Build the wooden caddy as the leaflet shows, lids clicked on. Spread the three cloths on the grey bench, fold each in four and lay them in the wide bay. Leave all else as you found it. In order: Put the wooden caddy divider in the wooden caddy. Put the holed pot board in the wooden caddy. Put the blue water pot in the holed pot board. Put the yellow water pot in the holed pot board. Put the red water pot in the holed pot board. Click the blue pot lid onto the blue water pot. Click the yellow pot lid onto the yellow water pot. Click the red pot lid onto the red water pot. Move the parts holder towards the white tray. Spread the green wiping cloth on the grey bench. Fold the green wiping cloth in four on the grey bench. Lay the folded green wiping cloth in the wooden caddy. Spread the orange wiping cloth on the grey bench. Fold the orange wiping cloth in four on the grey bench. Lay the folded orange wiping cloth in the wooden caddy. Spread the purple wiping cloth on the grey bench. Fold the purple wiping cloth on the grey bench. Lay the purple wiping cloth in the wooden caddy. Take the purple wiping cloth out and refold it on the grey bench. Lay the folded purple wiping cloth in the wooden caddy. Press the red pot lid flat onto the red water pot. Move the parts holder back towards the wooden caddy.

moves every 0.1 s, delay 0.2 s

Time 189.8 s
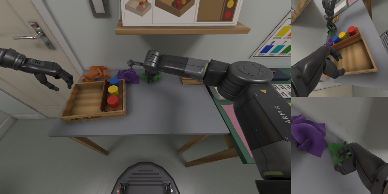C552 R504610374500600500509500600028t515526624i523568625m506568625r491540566l478539559e570553307 L405583332500600500409500459035t515478624i524429625m506428625r490460566l478461559e364551252 E500542

R500505500
R501504500
R501504500
R500505500500501500500
R500506500
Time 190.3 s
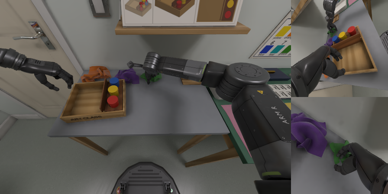C552 R504612375500600500509500600028t515526624i523568625m506568625r491540566l478539559e569554307 L405583332500600500409500459035t515478624i524429625m506428625r490460566l478461559e364551252 E500542

R500505500
R501499499
Rm500502501
Ri501501500
hold
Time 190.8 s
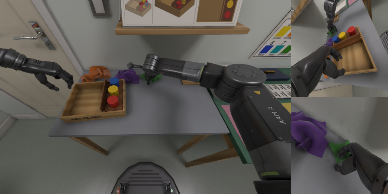C552 R504614376500600500510500600027t515526624i523567625m506567624r491540566l478539559e568555307 L405583332500600500409500459035t515478624i524429625m506428625r490460566l478461559e364551253 E500542

Rm500502501
hold
hold
R501500499
R501501499
Ri499501501m500502501
R501502499
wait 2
Rt500502500i500496500m500499501
Rt500504500i501493499m500496500
Rt500504500i501493499m500495500
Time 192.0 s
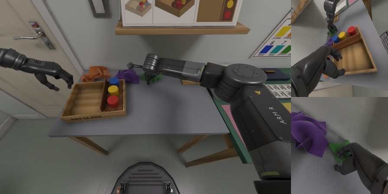C552 R504614375500600500510500600028t515525624i523568626m506568625r491540566l478539559e568555307 L405583333500600500409500459035t515478624i524429625m506428625r490460566l478461559e364551253 E500542

R501501498t500504500i500494499m500496500
Rt500504500i500496500m500496500
R501501498i500496500m500497500
Rt499504500i500496500m500497501
R501501499t499504500i500496500m500497501
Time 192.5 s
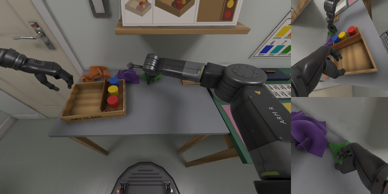C552 R504614375500600500510500600014t516531624i524559625m506561624r491540566l478539559e568555307 L405583332500600500409500459035t515478624i524429625m506428625r490460566l478461559e364551252 E500542

R501502499t500504500i500496500m500497501
Rt500504500i500496500m500496501
Rt500504500i500495500m500497501
Rt500505500i500495500m500497501
Rt500505500i500495499m500496501
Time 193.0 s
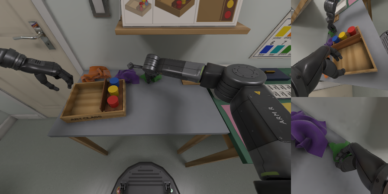C552 R504614375500600500510500600003t515536624i524554625m506555624r491540566l478539559e568555307 L405583332500600500409500459035t515478624i524429625m506428625r490460566l478461559e364551252 E500542

Rt500507500i499496499
Rt500508499m500496500
Rt501513495i498495498m500496498l501500499
Rt503524490i496489495m499491495r499500497l501500497
Rt504530485i495486493m499488492
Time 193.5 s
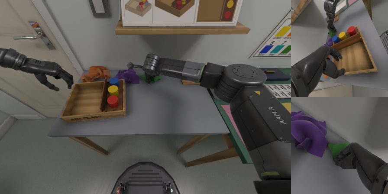C552 R504614375500600500510500600000t515540626i524549625m506549625r491540566l478539559e568555307 L405583332500600500409500459035t515478624i524429625m506428625r490460566l478461559e364551253 E500542

Rr500500497l501500497
Rt504526487m500489494r500500497
R501502499l501500498
Rr500500497l500500498
Rl500500498
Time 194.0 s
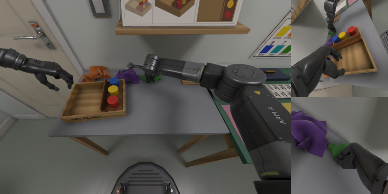C552 R504614375500600500510500600000t514546623i523548625m505547624r490540562l479539556e568555307 L405583332500600500409500459035t515478624i524429625m506428625r490460566l478461559e364551253 E500542

Rr500501497l500501498
Rl500501498
hold
Rr500501499l500501499
hold
Rl500501499
Rr499501499
hold
Rr500501499
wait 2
R501498499
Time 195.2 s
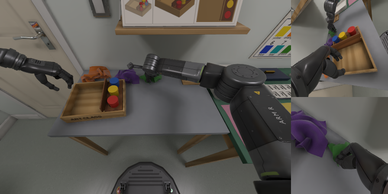C552 R504614375500600500510500600000t514546624i523548625m505547624r490543556l478542551e568555307 L405583333500600500409500459035t515478624i524429625m506428625r490460566l478461559e364551253 E500542

R501496498
R501492497
R501489496
R501487495
R501488494
R501489493
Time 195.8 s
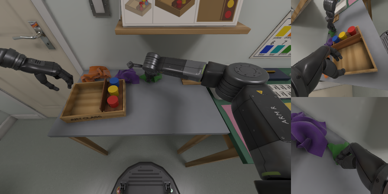C552 R504612374500600500510500600000t514547623i523548625m505547624r490543556l478542551e569554307 L405583332500600500409500459035t515478624i524429625m506428625r490460566l478461559e364551252 E500542

R503490493
R504490491
R505491490t502507497i499497498m501499498r500500501l500500501
R505494491r500500502l501499502
R504496493t502511496i498494498m500496498r500499503l501499503
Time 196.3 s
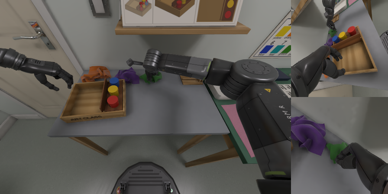C552 R505607371500600500510500600000t514547623i523548625m505547624r490543556l478542551e572551306 L405583332500600500409500459035t515478624i524429625m506428625r490460566l478461559e364551252 E500542

Rt502516493i497491496m499493496r499501499l500501499
Rt501506497i499495498m499498499r499501497l500501498
R501499499t500498500i501499500m500502501r500501498
Rt500499500m500502501r500499502l501499502
Rt500500499r500499504l501499503
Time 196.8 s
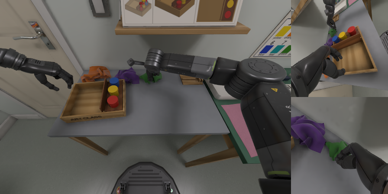C552 R506605369500600500510500600000t515547623i524551626m505548624r490543556l478542551e574550306 L405583332500600500409500459035t515478624i524429625m506428625r490460566l478461559e364551252 E500542

Rt500500499r500499504l500499503
Rm499501500l500499502
Rt500501499
R502498498
R506495491m500501501
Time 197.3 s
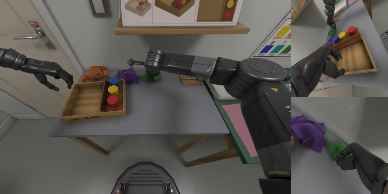C552 R506605369500600500510500600000t516545623i525551626m505549625r490542560l478540554e574550306 L405583332500600500409500459035t515478624i524429625m506428625r490460566l478461559e364551252 E500542

R511491483
R513489479
R513490480500499500500
R508493487
R504497495500500500500
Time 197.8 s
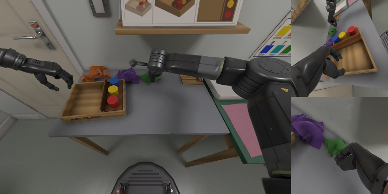C552 R509603364500600500510500600000t516545622i525551626m505549625r490542561l478540555e579548304 L405583332500600500409500459035t515478624i524429625m506428625r490460566l478461559e364551252 E500542

hold
hold
Ri500502501
Rt500496501i502507502m500504502r500499501
Rt499477504i504524503m499518505r500496513l502497504
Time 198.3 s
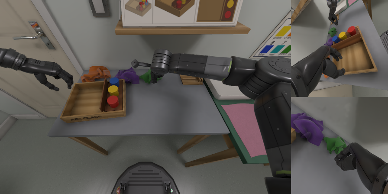C552 R511601360500600500509500600000t516545622i525551626m505549625r490542561l478540555e582547303 L405583332500600500409500459035t515478624i524429625m506428625r490460566l478461559e364551252 E500542

Rt499465504i501541501m499539505r499507542l502497526
Rt500457500i496544497m499547500r496543558l499518548
Rt500463496i495531495r497562543l492556544
Ri496517495m500515497r499551516l491561520
Ri498507498m500508498r501521501l496538499
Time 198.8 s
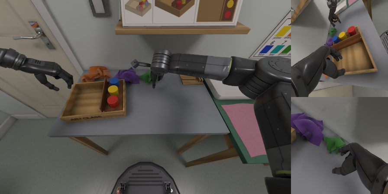C552 R511601360500600500509500600077t515503626i525596627m503594629r488564617l478546597e582547303 L405583332500600500409500459035t515478624i524429625m506428625r490460566l478461559e364551252 E500542

Rm500505498r501512498l500515495
Rt500499500r500508498l501507497
Rt500500501i499500500m501501499l500506497
hold
Rl499502499
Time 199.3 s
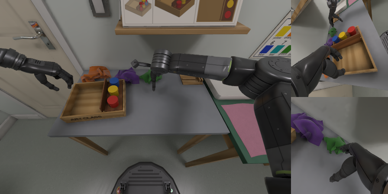C552 R511601360500600500509500600096t515487622i522606624m503606626r488605622l473601604e582547303 L405583332500600500409500459035t515478624i524429625m506428625r490460566l478461559e364551252 E500542

Rt500505502i500498501m500497500r500497500l500498501
R499499502500499500500t500510502i500493501m500492500r500492500l500494503
R498499506501498500500t500514501i500489501m500488500r500488500l500492504
R496500509502497500500t500512500i500487500m500488500r500488500
R496500512502497500500i500489500m500488500r500488500l500495502
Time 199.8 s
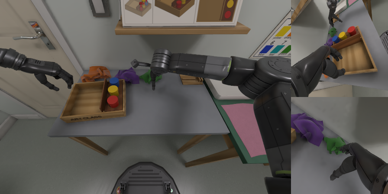C552 R511601361500600500508500600091t515494624i521600626m504601625r488601621l472600605e582547303 L405583332500600500409500459035t515478624i524429625m506428625r490460566l478461559e364551252 E500542

R495500513502496500500i500489500m500488500r500488500l500492503
R496501512502496500500t500502498i500488500m500488500r500488500l500488502
R496502511502496500500t500508500i500489500m500489500r500489500l500486501
R496502510502496500500t500512500i500495500m500495500r500495500l500495500
R497501510503496500500t500503500m500499500r500497500l500496500
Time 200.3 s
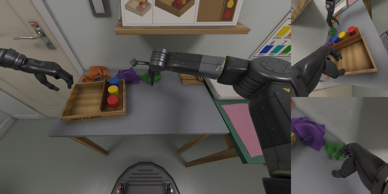C552 R508602368500600503502497600059t515506624i521580626m504581626r488581621l472585609e579548304 L405583332500600500409500459035t515478624i524429625m506428625r490460566l478461559e364551252 E500542

R497502509503497501500t501510499i500494499m500496499
R498503508502498501500t500502500i500499500m500498500
R497505507501498500500t500501500i501500500m499500500
R498507507t499501500i500502500m500501500
R498509506t500502500
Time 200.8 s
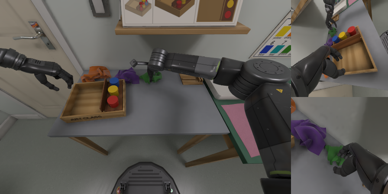C552 R506604373500600507496493600042t515517624i521574625m504575625r488576621l472578609e577550305 L405583332500600500409500459035t515478624i524429625m506428625r490460566l478461559e364551252 E500542

R500509505
R500506503
hold
R500500499
hold
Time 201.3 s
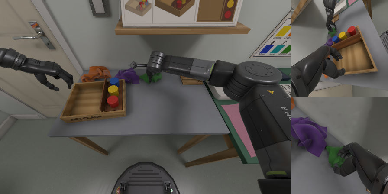C552 R505608376500600507495493600042t515518624i521575625m504576625r488576621l472578609e574552306 L405583332500600500409500459035t515478624i524429625m506428625r490460566l478461559e364551252 E500542

R501499499
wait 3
R501500499
R501501499
R501503499
R501504499
R500505499
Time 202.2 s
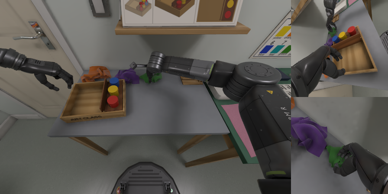C552 R505609376500600507495493600042t515518624i521575625m504576625r488576621l472578609e574553306 L405583332500600500409500459035t515478624i524429625m506428625r490460566l478461559e364551252 E500542

R500505499
R501505499
R502505500
R501505500
R501505499
